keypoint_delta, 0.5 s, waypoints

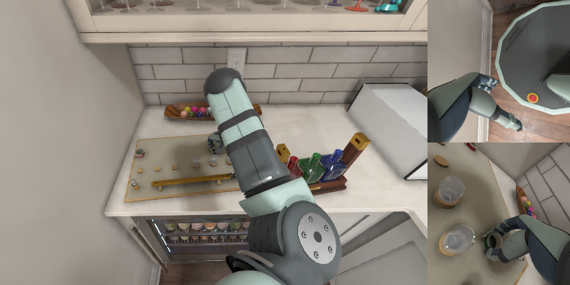R 8 624 573, 1 100 1, -65 -1 76, 32, tips 13 16 104, 20 60 105, 5 60 105, -9 36 47. L -97 1083 -246, 48 79 -37, 63 -61 -49, 81, tips 13 10 103, 18 -89 104, 3 -89 105, -11 -90 102. Base. Head -52 45. Camera 1564, 0 71 70, 100 0 0

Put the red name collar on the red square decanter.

R500502501508500488494501506t500494500i500507500m500507500r500499501 L500499501499501498500501499 B500500500
